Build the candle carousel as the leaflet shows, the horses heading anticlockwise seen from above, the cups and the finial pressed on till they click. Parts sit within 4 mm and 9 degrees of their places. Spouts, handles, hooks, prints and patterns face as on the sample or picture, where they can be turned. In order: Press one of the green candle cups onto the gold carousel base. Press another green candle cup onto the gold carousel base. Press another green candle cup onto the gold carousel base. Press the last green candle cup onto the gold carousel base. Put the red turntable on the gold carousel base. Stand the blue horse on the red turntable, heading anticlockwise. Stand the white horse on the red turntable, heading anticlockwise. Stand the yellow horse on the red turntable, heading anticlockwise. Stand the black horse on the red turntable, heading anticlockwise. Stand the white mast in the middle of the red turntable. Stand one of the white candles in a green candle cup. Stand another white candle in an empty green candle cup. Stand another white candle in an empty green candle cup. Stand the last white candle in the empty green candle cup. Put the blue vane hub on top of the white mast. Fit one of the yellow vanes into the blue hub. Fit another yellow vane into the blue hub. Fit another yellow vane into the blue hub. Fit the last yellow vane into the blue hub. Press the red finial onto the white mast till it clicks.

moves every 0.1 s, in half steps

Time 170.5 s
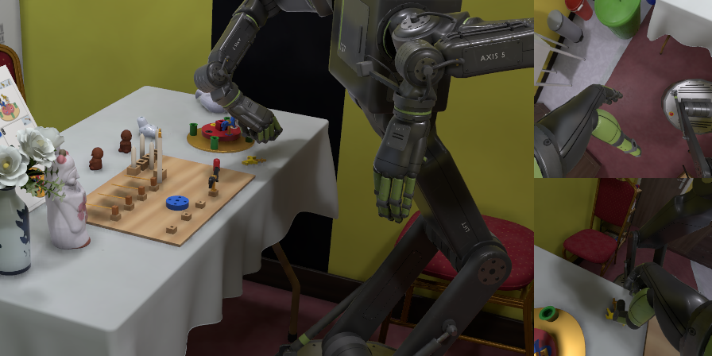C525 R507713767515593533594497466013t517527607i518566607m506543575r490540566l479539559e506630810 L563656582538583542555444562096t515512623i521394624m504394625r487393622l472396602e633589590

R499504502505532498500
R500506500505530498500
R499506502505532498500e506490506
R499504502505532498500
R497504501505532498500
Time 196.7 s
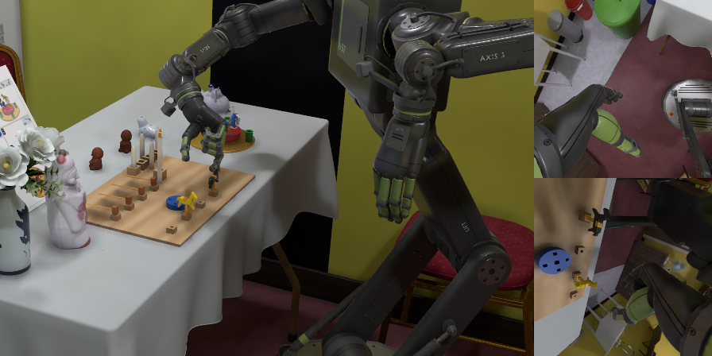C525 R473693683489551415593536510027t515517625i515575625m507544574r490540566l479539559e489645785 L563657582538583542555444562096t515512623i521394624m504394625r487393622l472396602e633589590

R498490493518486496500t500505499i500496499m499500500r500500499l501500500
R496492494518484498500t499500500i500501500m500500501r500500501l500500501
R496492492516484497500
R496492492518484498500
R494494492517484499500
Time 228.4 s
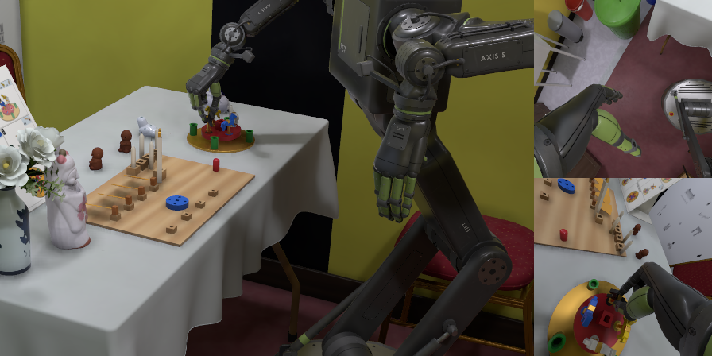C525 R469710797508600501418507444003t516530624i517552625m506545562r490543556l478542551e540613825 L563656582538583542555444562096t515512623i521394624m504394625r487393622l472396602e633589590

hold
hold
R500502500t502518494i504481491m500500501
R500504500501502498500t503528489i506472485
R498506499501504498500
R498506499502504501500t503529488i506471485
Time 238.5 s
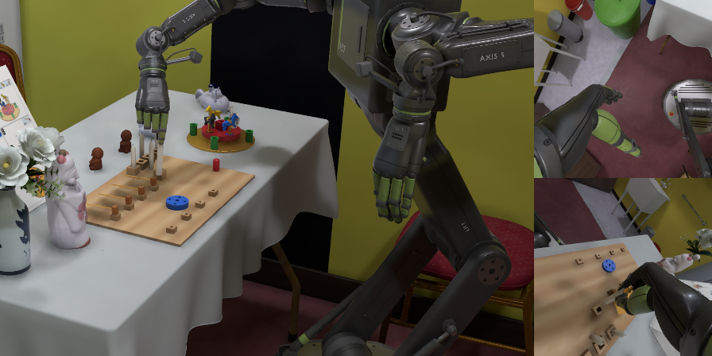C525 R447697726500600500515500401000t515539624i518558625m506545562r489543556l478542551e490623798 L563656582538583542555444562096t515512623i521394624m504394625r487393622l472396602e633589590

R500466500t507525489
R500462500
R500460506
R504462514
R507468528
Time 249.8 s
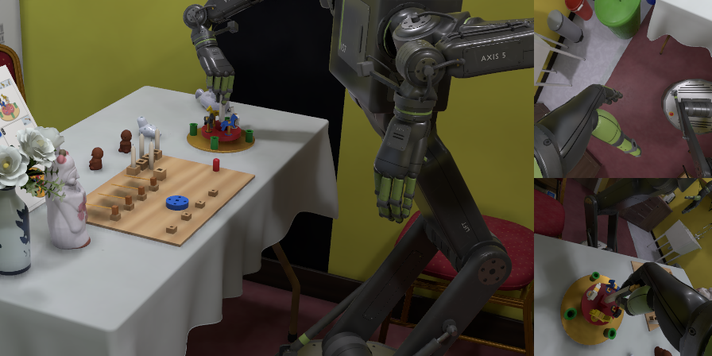C525 R478699803501600496557496418000t514538624i516558625m506545562r489543556l478542551e524615821 L563656582538583542555444562096t515512623i521394624m504394625r487393622l472396602e633589590

hold
hold
R500502500t502517494i503483494
R499498502t500502500i500498500
R499496502t500498500i500502500
Rt500496499i500503499
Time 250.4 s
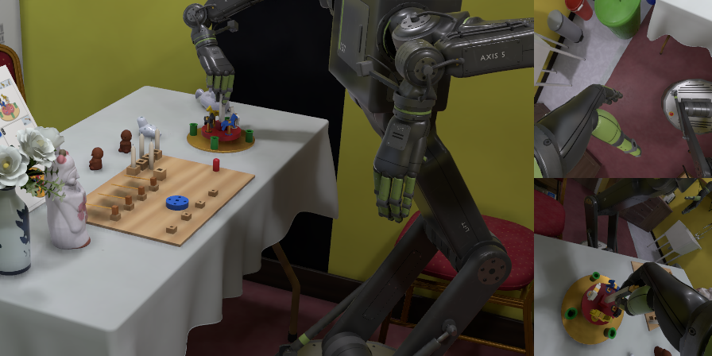C525 R479699803501600496557496418002t514536625i516560625m506545562r489543556l478542551e524615821 L563656582538583542555444562096t515512623i521394624m504394625r487393622l472396602e633589590

R499492497t500489499i499509499m500500502r500499502l500499501
R499484497t500481500i499519500m500500504r500498504l500498504
R500474500t500485501i499514501m500499508r500499503l501497504
R500464500t501492500i500506500m500500506r500499506l501499505
R500450500i500499500m500500505
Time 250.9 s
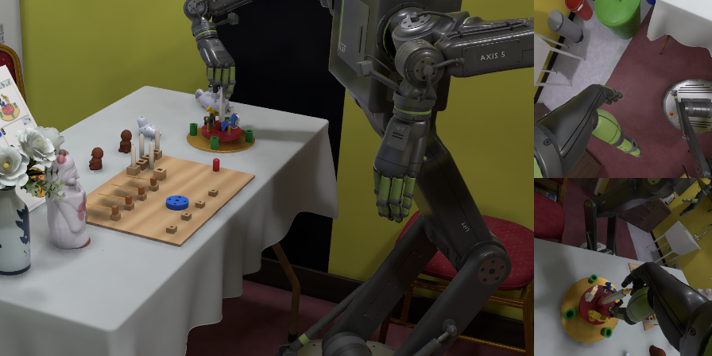C525 R478693803501600496557496418027t515519624i515576625m506545570r490541562l478539556e526614822 L563656582538583541555444562096t515512623i521394624m504394625r487393622l472396602e633589590

R499442497m500499504r500499505l501500503
R492452493r500500502
R482470485m500499502r500500502l500500502
R466482476
R450490466
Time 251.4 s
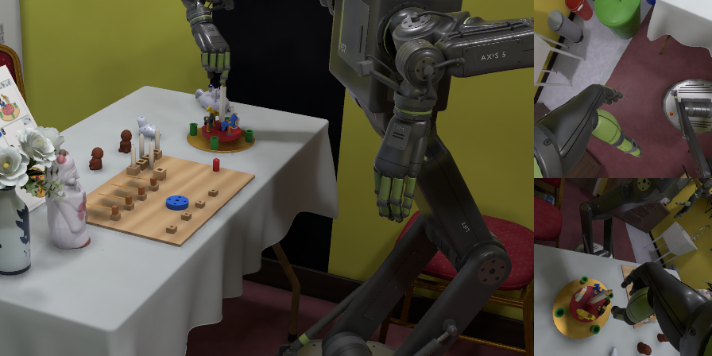C525 R474683799501600496557496418026t515518624i515575625m506543574r490540566l478539559e526613822 L563656582538583541555444562096t515512623i521394624m504394625r487393622l472396602e633589590

R438504453502498501500
R431518443502496501500l501500500
R429530436504494501500
R430538432504494501500
R433538429504494501500e422520450
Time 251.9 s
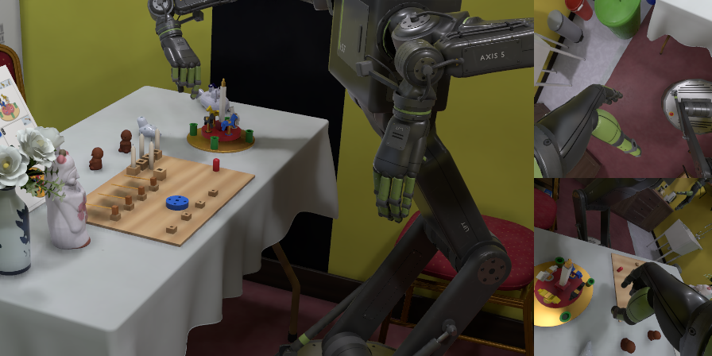C525 R455690783501600498561498421026t515518624i515575625m506543574r490540566l479539559e508619813 L563656582538583541555444562096t515512623i521394624m504394625r487393622l472396602e633589590

R435532429504494501500
R438526434
R447524444
R462524457
R475526473
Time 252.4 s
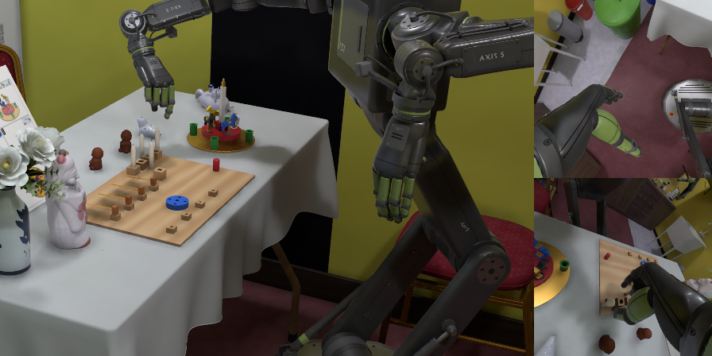C525 R442698768501600500563499422026t515518624i515575625m506543574r490540566l479539559e492625799 L563656582538583542555444562096t515512623i521394624m504394625r487393622l472396602e633589590

R486524485
R494518494
R498510499
hold
R502498501
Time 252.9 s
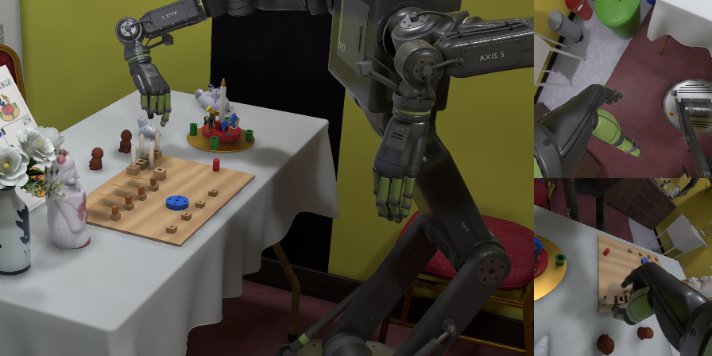C525 R440702767500600500562500422026t515518624i515575625m506543574r490540566l479539559e489627795 L563656582538583542555444562096t515512623i521394624m504394625r487393622l472396602e633589589

hold
hold
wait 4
R501508503t500504500i500496500
R501522504
R501536504t500504500i500495500
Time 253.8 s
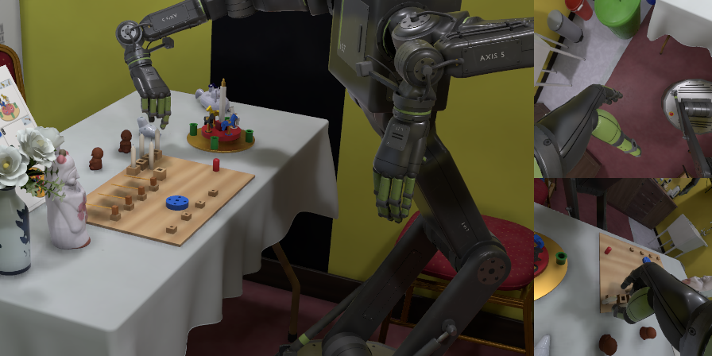C525 R440705767500600500562500422021t515522624i515572625m506543574r490540566l479539559e489628795 L563656582538583542555444562096t515512623i521394624m504394625r487393622l472396602e633589589

R501542503t500503500i500495500
R501540503t500503500
R502532501t500503500i500495500
R500520500t500503500i500495500
R500510500t499503500i500495500
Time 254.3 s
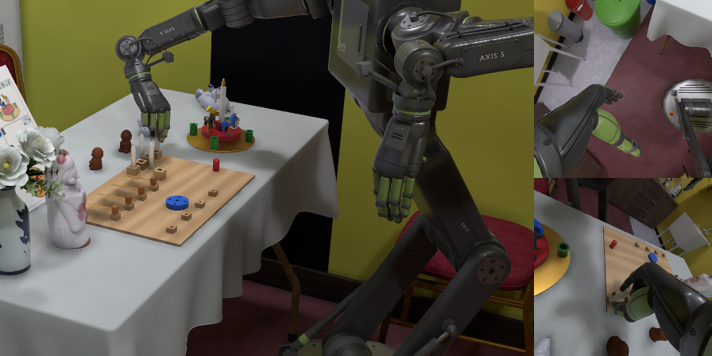C525 R440714768500600500562500422013t515526624i515565625m506543574r490540566l479539559e488633791 L563656582538583542555444562096t515512623i521394624m504394625r487393622l472396602e633589589

Rt499503500i500495500
Rt500498500i501495500
Ri500495500
Ri500495500
Ri501495500
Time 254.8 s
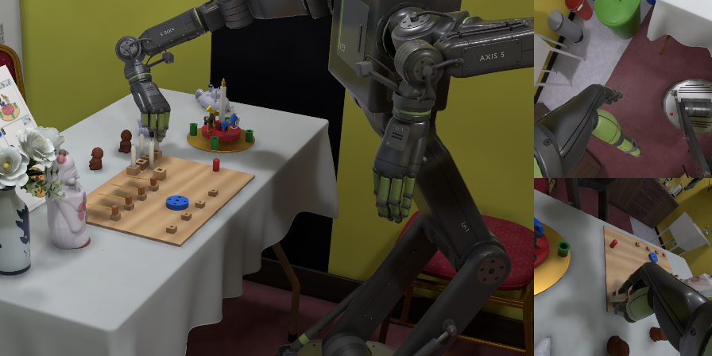C525 R440714768500600500562500422011t515525624i516557626m506543574r490540566l479539559e487634790 L563656582538583542555444562096t515512623i521394624m504394625r487393622l472396602e633589589

Ri501495500
Ri501495500
Rt500503500i500497499
Rt500511499i501492497m500500499r500500498l500500499
Rt500506500i500498500m500500501r501500500l500500501
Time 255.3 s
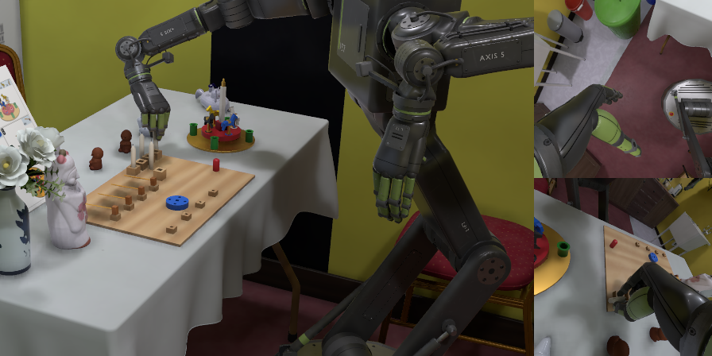C525 R440714768500600500562500422005t515527624i517551625m506543574r490540566l479539559e487634790 L563656582538583542555444562096t515512623i521394624m504394625r487393622l472396602e633589589

R502498501t500503500i500498500l500500501
Rt501508498i502489496m500500498r500500499l500500499
R502500501t502516495i504481491r500500497l501500497
Rt502518494i504481491m500500497
Rt502520494i503482492m500500497r500500497l501501497
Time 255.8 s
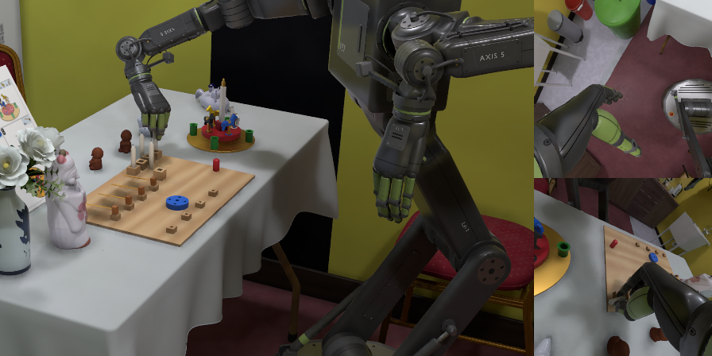C525 R440714768500600500562500422002t515529624i517549625m506543571r491540563l479539557e488634791 L563656582538583542555444562096t515512623i521394624m504394625r487393622l472396602e633589589

Rt502514496i502487495m500500497r500500497
R502498501t501508498i501492497m500500497l500500498
R502496501t502508498m500500497r500500497l500500498
R499492502m500500497l500500498
R499486502m500500497r499501497l500501498
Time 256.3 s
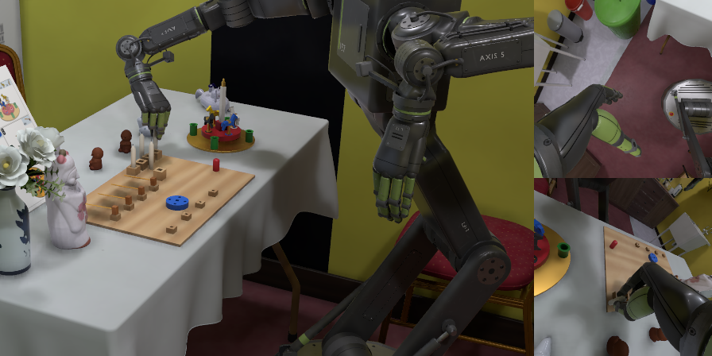C525 R440713768500600500562500422003t515529624i517550625m506543566r491540559l479540553e488633791 L563656582538583542555444562096t515512623i521394624m504394625r487393622l472396602e633589589

R502482501
R502478501m500501498l500501498
R500474500
R500470500m500501498r500501499l500501499
R500466500
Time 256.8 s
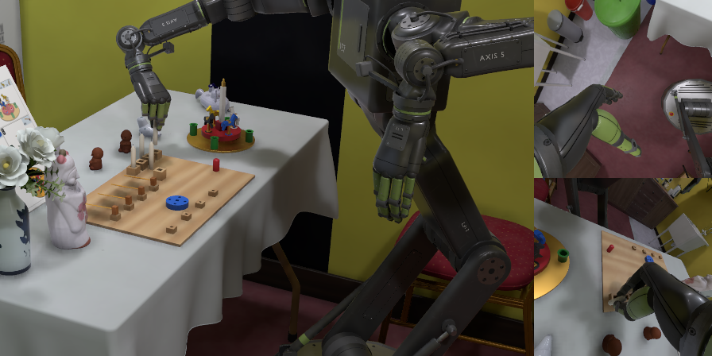C525 R440706768500600500562500422004t515529624i517550625m506545563r490541557l478542551e489630794 L563656582538583542555444562096t515512623i521394624m504394625r487393622l472396602e633589589

R502462501
R504458501498500499500r500502499
R509456503498498499500
R523456506497494501500
R542456514497486503500
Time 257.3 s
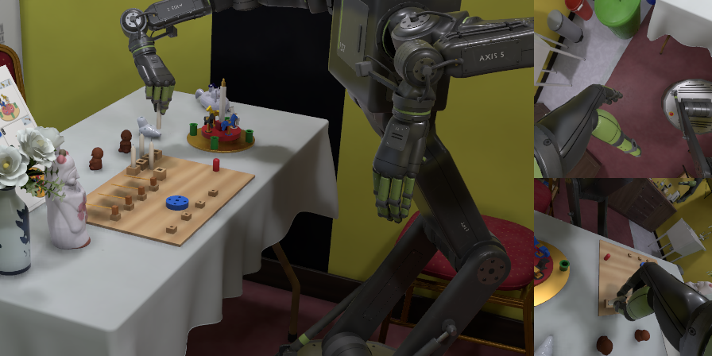C525 R444695769499600498565499424004t515529624i517550625m506545563r490543556l478542551e492625799 L563656582538583542555444562096t515512623i521394624m504394625r487393622l472396602e633589589

R562462521497480503500
R578472526495474502500
R585488529492470504500t501510498i502490496
R586508532492468504500t501512497i502488495
R581522534492470504500t502514496i503486494
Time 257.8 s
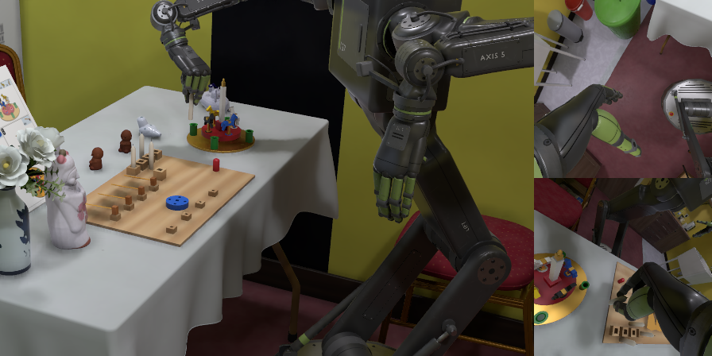C525 R465692777496600492583499444003t515529624i517550625m506545563r490543556l478542551e508619813 L563656582538583542555444562096t515512623i521394624m504394625r487393622l472396602e633589589

R576530537493470502500t502512497i502489496
R562534534494476500500t501509498i499492497
R544538526496484501500t503508498i497491496
R526536517498490499500t504508498i500490496
R510530508498494499500i501491496
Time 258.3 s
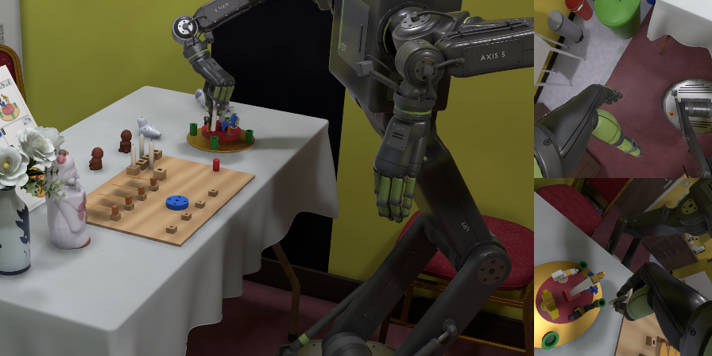C525 R478702784497599487591498458003t516529624i517550625m506545563r490543556l478542551e516619817 L563656582538583542555444562096t515512623i521394624m504394625r487393622l472396602e633589589

R501520503
R500508500
hold
Rt500509498i501492497
hold
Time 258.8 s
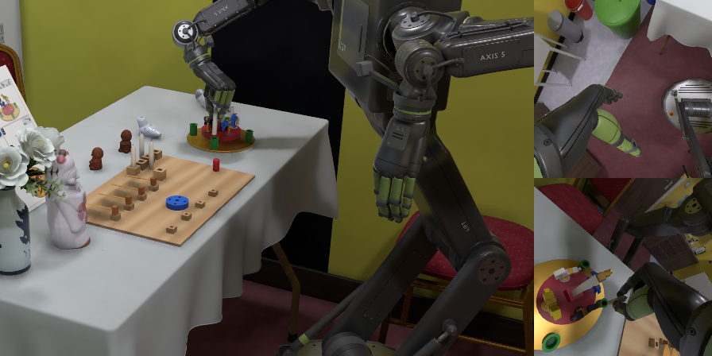C525 R478704784497599487591498459004t516529624i517550625m506545563r490543556l478542551e515619817 L563656582538583542555444562096t515512623i521394624m504394625r487393622l472396602e633589589

hold
hold
R496498499
hold
hold
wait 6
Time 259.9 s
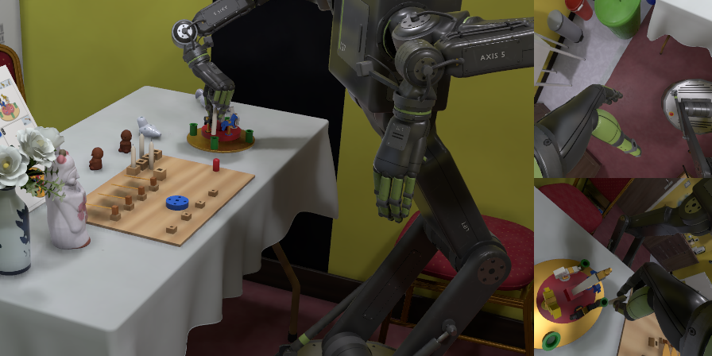C525 R477704784497599487591498459003t516529624i517550625m506545563r490543556l478542551e515620817 L563656582538583542555444562096t515512623i521394624m504394625r487393622l472396602e633589589

R504500499494500506500
R510500501487500513500
R512500502483500518500
R512500502484500516500
R508500501489500509500
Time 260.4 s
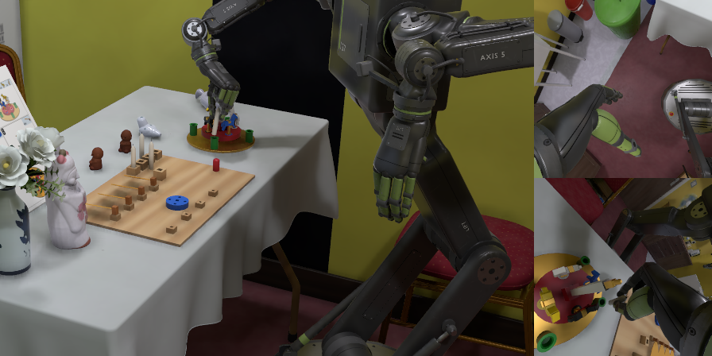C525 R479704784486596476591503459003t516529624i517550625m506545563r490543556l478542551e521617820 L563656582538583542555444562096t515512623i521394624m504394625r487393622l472396602e633589589

hold
hold
hold
hold
hold
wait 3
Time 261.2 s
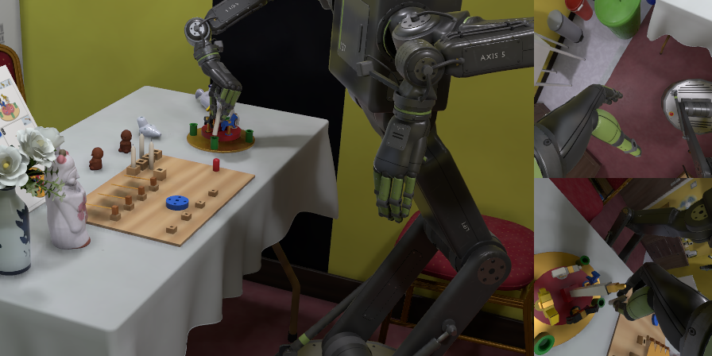C525 R480704784485595474591503459003t516529624i517550625m506545563r490543556l478542551e522616820 L563656582538583542555444562096t515512623i521394624m504394625r487393622l472396602e633589589

R499492497507500498500
R497484497513502494500
R493482496520502490500
R490484492525502488500
R487494494528504486500
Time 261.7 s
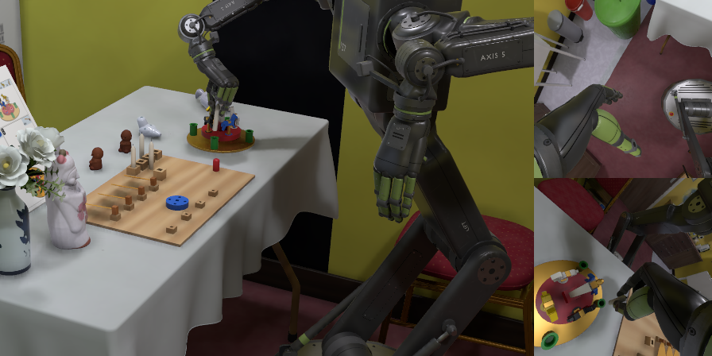C525 R479701783492599490591503458003t516529624i517550625m506545563r490543556l478542551e519617819 L563656582538583542555444562096t515512623i521394624m504394625r487393622l472396602e633589589

R486504497526504486500
R490512499523502489500
R496512499518500491500t500508498i502490497e475504487
R500508500
hold
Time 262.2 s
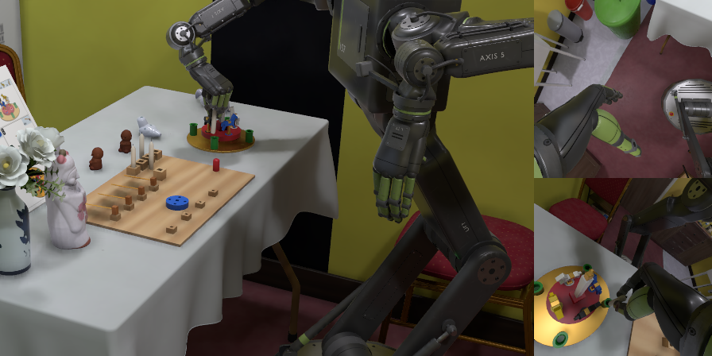C525 R477703784500600506590503457003t515529624i518550625m506545563r490543556l478542551e512620815 L563656582538583542555444562096t515512623i521394624m504394625r487393622l472396602e633589590

hold
hold
hold
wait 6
R500500500499502497500
R500504500498502493500
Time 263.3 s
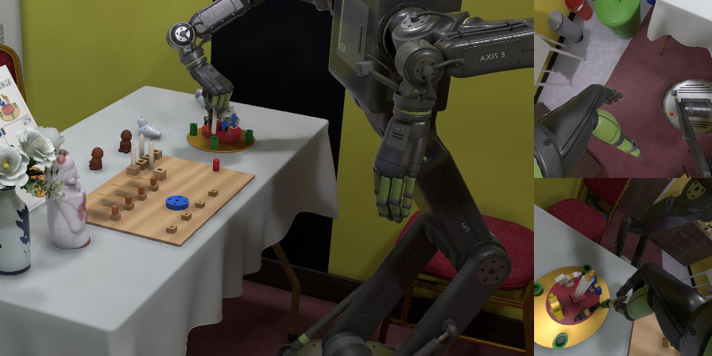C525 R477703784501600505590501456003t515529624i518550625m506545563r490543556l478542551e512620815 L563656582538583542555444562096t515512623i521394624m504394625r487393622l472396602e633589590

R500508500496500492500
R500510500t502509498
R500510500501500498500
R500508500
R500508500
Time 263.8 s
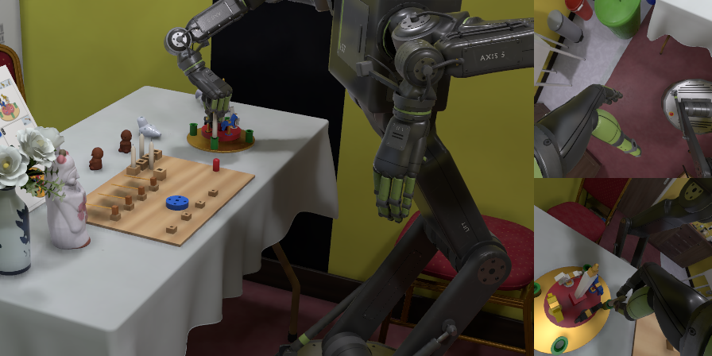C525 R478706784505600504590498456003t515529624i518550625m506545563r490543556l478542551e509622814 L563656582538583542555444562096t515512623i521394624m504394625r487393622l472396602e633589590

R500508500
R500508500
R500506500
R500506500
hold
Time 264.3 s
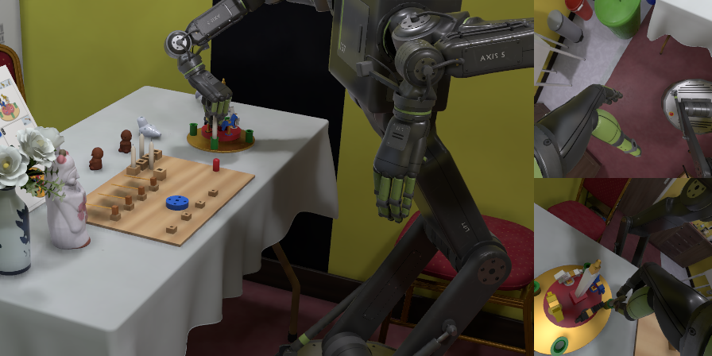C525 R478708784505600504590498456003t515529624i518550625m506545563r490543556l478542551e509622813 L563656582538583542555444562096t515512623i521394624m504394625r487393622l472396602e633589590

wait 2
R500502500
R500504500
R500506500t503510498
R498508499t503512497i501489496
R498508499t503514497i501487495
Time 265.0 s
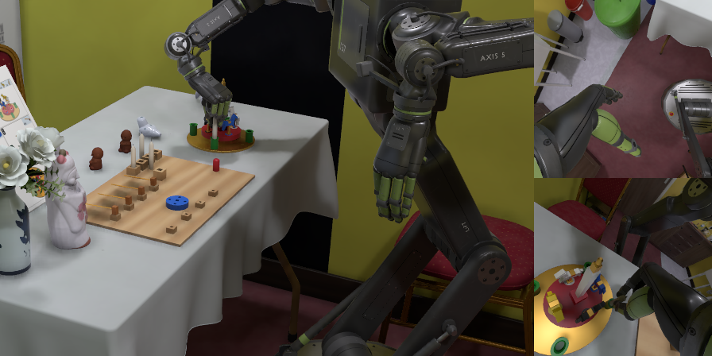C525 R478709784504600504590498456003t516529624i517549625m506545563r490543556l478542551e508623813 L563656582538583542555444562096t515512623i521394624m504394625r487393622l472396602e633589590

R500508500t503516496i502486494
R500510500t503518494i503484493
R500510500t503520493i504483492
R500508500i503482491
Rt502519494
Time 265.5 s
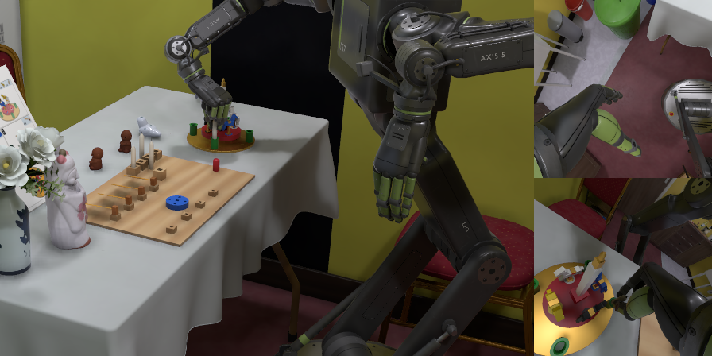C525 R478711784504600504590498456002t516530624i517549625m506545563r490543556l478542551e508624812 L563656582538583542555444562096t515512623i521394624m504394625r487393622l472396602e633589590

Ri503482492
R500500500
hold
Ri502481491
hold
hold
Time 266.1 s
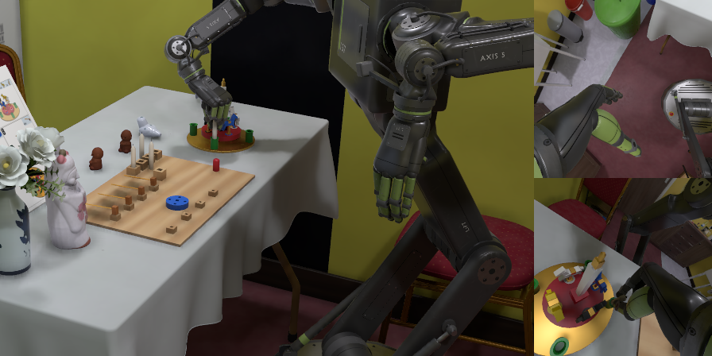C525 R478711784504600504590498456002t516530624i518549625m506545563r490543556l478542551e508624813 L563656582538583542555444562096t515512623i521394624m504394625r487393622l472396602e633589590

hold
Rt501510497i501490496
R500500500t500501500i500501500
Rt500498500i500502500
Rt500496500i500504500
Rt500490500i499515500m500499503r500499502l500499501
Rt499483500i498524500m500499506r500496504l501498505
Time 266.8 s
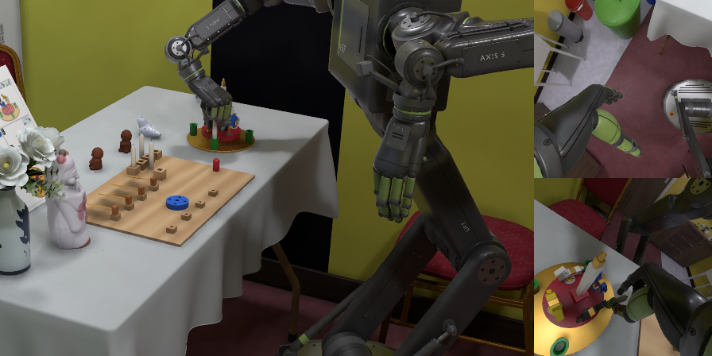C525 R478711784505600504590498456015t516522624i518560625m506544564r490542557l478541552e508624813 L563656582538583542555444562096t515512623i521394624m504394625r487393622l472396602e633589590

Rt499490500m500500506r500499505l500499503
Rt499499500i498510500m500500506r500499503l501498503
Rt500504500m500500506r500501504l501498503
hold
Rr500501503l500500502
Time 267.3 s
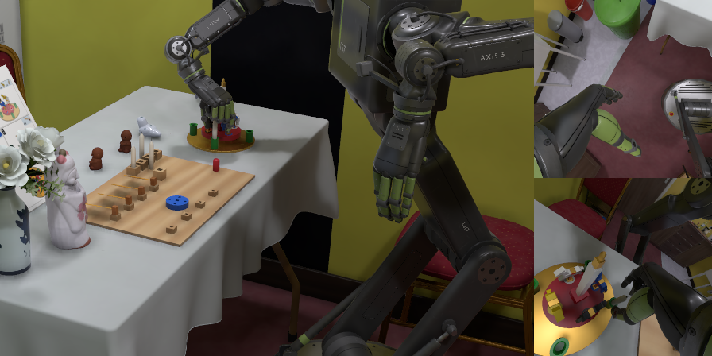C525 R478711784505600504590498456027t515518624i515575626m506544574r490541564l479538558e508624813 L563656582538583542555444562096t515512623i521394624m504394625r487393622l472396602e633589590

R498498499r500500502
R498494499l500500501
R500488500r500499501l500500501
R500480500l500500501
R500470500r500499501
R497464497
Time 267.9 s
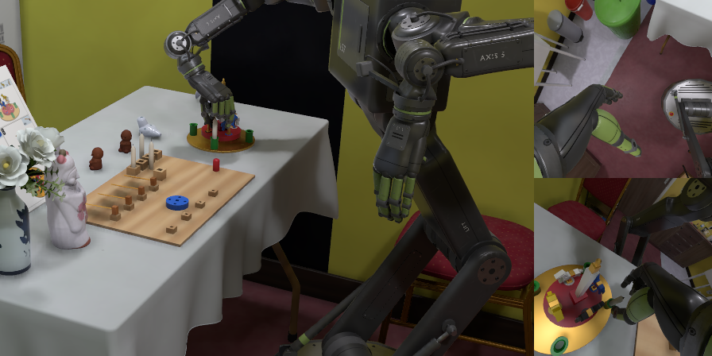C525 R478708784505600504590498456026t515518624i515575626m506544574r490541565l478539559e509622813 L563656582538583542555444562096t515512623i521394624m504394625r487393622l472396602e633589590

R492464493
R479468482500502500500
R463470473497504501500
R450476455497508501500
R438482439497512501500
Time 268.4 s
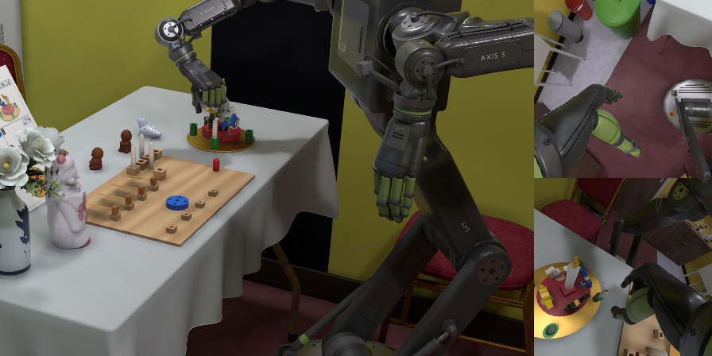C525 R470699778504600503589498453026t515518624i515575626m506544574r490540566l478539559e506622811 L563656582538583542555444562096t515512623i521394624m504394625r487393622l472396602e633589590

R432490426497514503500
R432494420496514505500
R432496420496514505500
R430494421497514503500
R433496429497510503500
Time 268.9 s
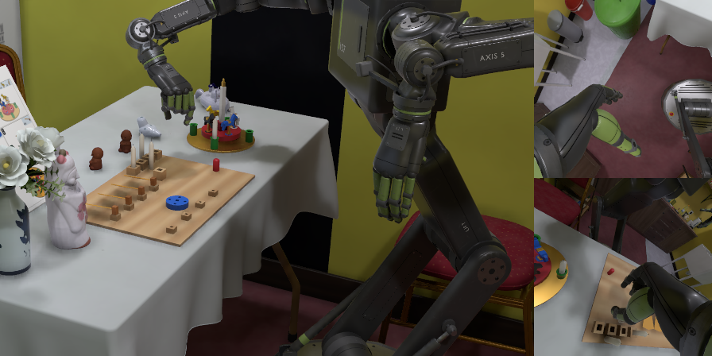C525 R452697756502600500582499442026t515518624i515575626m506544574r490540566l478539559e491626798 L563656582538583542555444562096t515512623i521394624m504394625r487393622l472396602e633589590

R441500438
R453506452
R467512466
R479516480
R491518490
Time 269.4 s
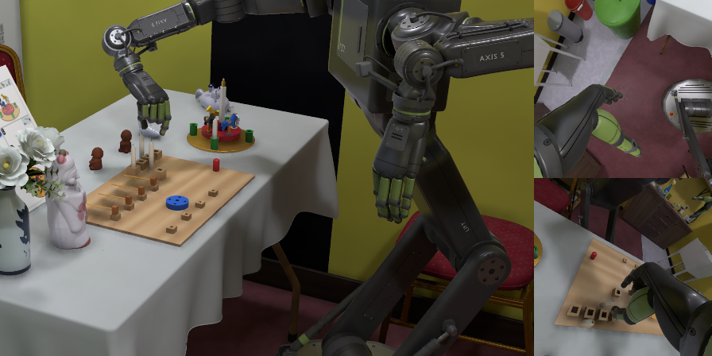C525 R440700744501600499581499441026t515518624i515575626m506544574r490540566l478539559e482630784 L563657582538583542555444562096t515512623i521394624m504394625r487393622l472396602e633589590

R497514497
R500506500
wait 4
R501498503
hold
hold
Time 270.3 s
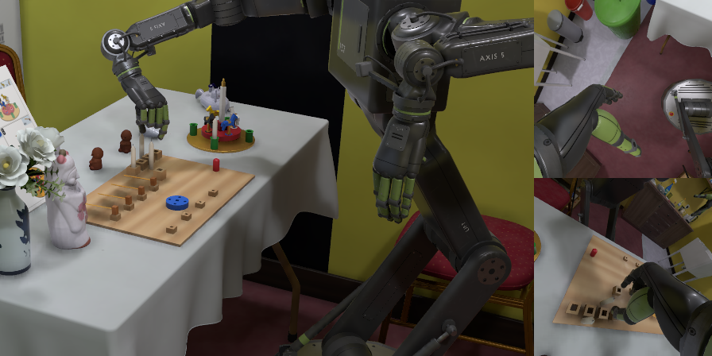C525 R440702744501600499581499441026t515518624i515575626m506544574r490540566l478539559e481631782 L563656582538583542555444562096t515512623i521394624m504394625r487393622l472396602e633589590

hold
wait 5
R502510501t500505500i500495500
R500520500502500501500
R500534500i500495500
R502542501t500504500i500495500
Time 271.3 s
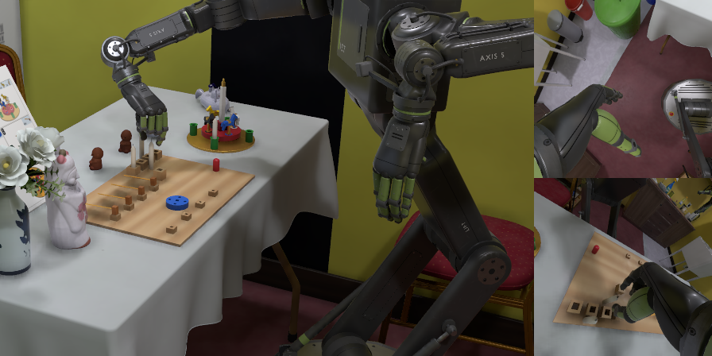C525 R440708744501600500581500441019t515523624i515570626m506544574r490540566l478539559e481633781 L563656582538583542555444562096t515512623i521394624m504394625r487393622l472396602e633589590

R502540501i500495500
R499530502t500504500i500494500
R500520500t500504500i500494500
R502508501t499504500i500494500
R502502501t499504500i500494500
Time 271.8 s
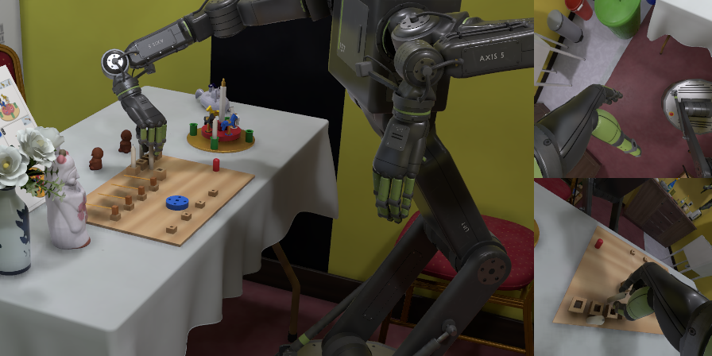C525 R440714744500600500581500441009t515529624i515561626m506544574r490540566l478539559e481636777 L563656582538583542555444562096t515512623i521394624m504394625r487393622l472396602e633589590

Rt500504500i501494500
Rt500504500i501494500
Rt500504500i501494500
Rt500501500
Rt501506498i501493497m500500499r500500499
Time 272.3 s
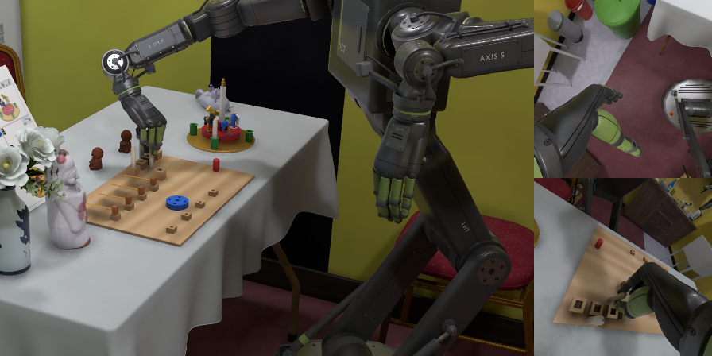C525 R440714744500600500581500441003t515531625i516555627m506544574r490540566l478539559e481636777 L563657582538583542555444562096t515512623i521394624m504394625r487393622l472396602e633589590

Rt501511496i502488494m500500497r500500497l501501498
Rt501516495i502486494l501501497
Rm500500497r500500497
R502496501t502515495i503485494m500500497r500500497l501500498
R502494501m500500497r500500497l500500498
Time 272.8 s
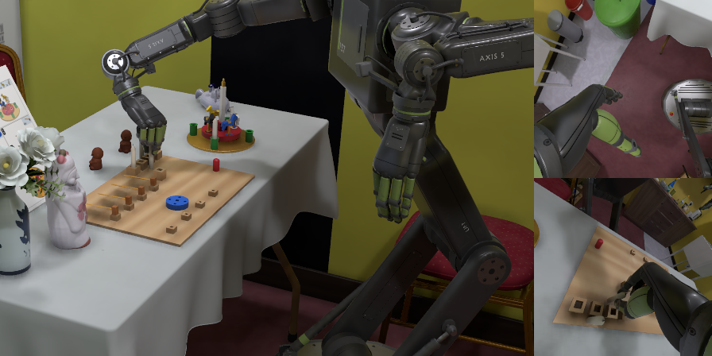C525 R440714744500600500581500441000t515534624i517554626m507544569r490540561l479540556e481636777 L563656582538583542555444562096t515512623i521394624m504394625r487393622l472396602e633589590

R499488502t502515495i503484493m500500497r500500497l500500498
R499484502m500500497r500500497l500500498
R502478501t502516495i501483493m500500497l500501498
R502476501i502483493m500500497r500501498l500501498e499480510
R502472501l500501498
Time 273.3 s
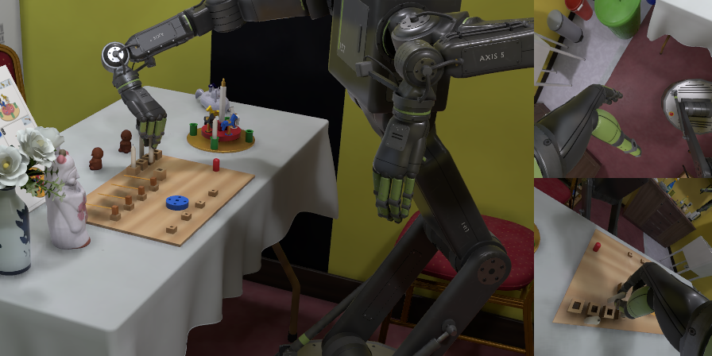C525 R440709744500600500581500441000t515534624i518554626m507544564r491541558l479541552e481634779 L563656582538583542555444562096t515512623i521394624m504394625r487393622l472396602e633589590

R501470503t502517494i503482492m500501498r499501499
R501464503t503517494r499501499l500501499
R501460503t505517494i497482491
R504460508500502500500t506515495i493486493r500501499
R507464515500504500500t506511497i494488495r500501499
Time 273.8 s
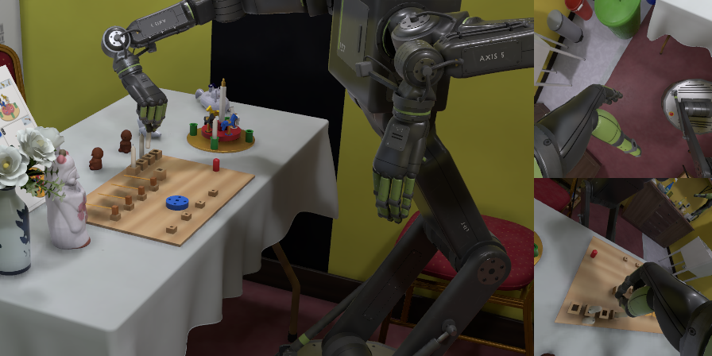C525 R440699745500600500580500440000t512543621i522545623m507545563r490542556l478542551e482629783 L563657582538583542555444562096t515512623i521394624m504394625r487393622l472396602e633589590

R513468530500508500500t504508498i498491496r500502499
R520472547500512500500t505510496i499488494
R521480549498514499500t506499503i499504502m500499511r500498510l501497509
R512490527498510499500t506499503
Rt506500502r500498508
